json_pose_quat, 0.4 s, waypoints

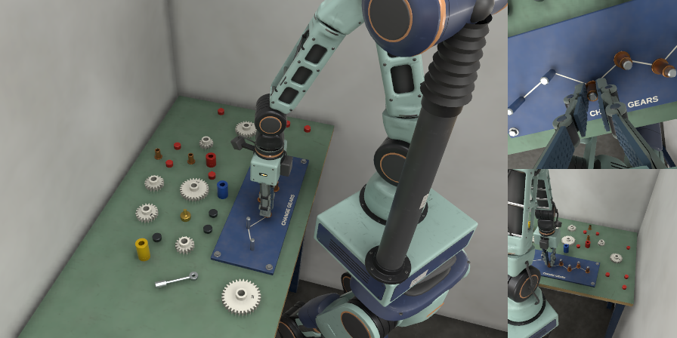R 248 182 48, 0 0 -100, 61 -79 0, 14. Camera -399 715 992, 57 -43 -70, -59 -81 2
{"arm": {"position": [0.248, 0.182, 0.048], "rotation": [0.000, -0.947, -0.322, 0.002], "gripper": 0.014}}

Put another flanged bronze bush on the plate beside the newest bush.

{"arm": {"position": [0.248, 0.182, 0.042], "gripper": 0.000}}
